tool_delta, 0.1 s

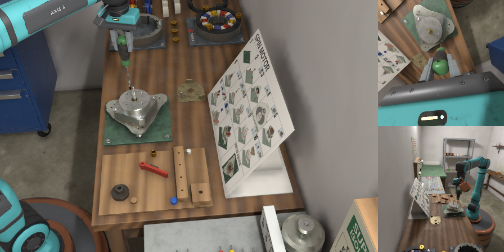R -205 752 1043, 1 100 0, -98 1 22, 31. Camera 1801, -1 73 69, 100 1 0

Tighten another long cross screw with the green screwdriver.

R500501500500499432491
